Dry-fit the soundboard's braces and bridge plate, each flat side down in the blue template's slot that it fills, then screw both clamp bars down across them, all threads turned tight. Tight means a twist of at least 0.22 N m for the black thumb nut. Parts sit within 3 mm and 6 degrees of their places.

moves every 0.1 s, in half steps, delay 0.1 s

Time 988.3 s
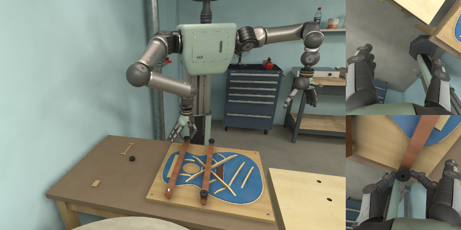C524 R517651503501600500401501485027t500476645i523590639m500521647r477590639e462550461 L661601494499600500402499483126t500576645i523426647m500426647r477426647e691515558

R498498500500604498500i500503498m500495499r500499500
R498500500498604498500t500502500i500501499m500496499r500501500e495508505
R498500500498604500500t500503499i500501499m500494498r500502499
R498498500500606500500i500501499r500501499
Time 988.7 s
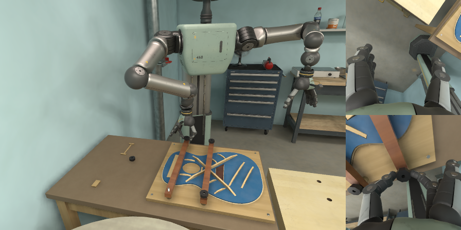C524 R517651503501600500425501566028t500476645i523592638m500522647r477591638e460553463 L661601494499600500402499483126t500576645i523426647m500426647r477426647e691515558

R498498500500604500500i500499500
R498500500500606500500
R498498500498604500500t500504499i500497502m500492498r500499501
R498498500498604500500t500505499i500496502m500490498r500497502e505492495
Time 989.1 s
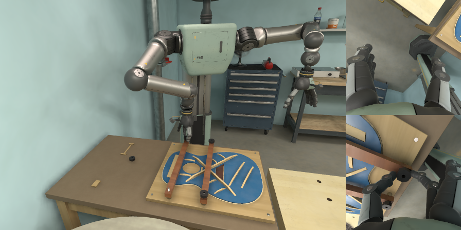C524 R517651503500600500484500599028t500476645i523591638m500522647r477590638e458555464 L661601494499600500402499483126t500576645i523426647m500426647r477426647e691515558

R498498500500602498500i500494504m500489497r500495503e509480493
R498498500500604498500i500493504m500490497r500493504
R498500500500606500500t500503499m500491497
R498500500500604500500t500502499i500499500m500493498r500499501
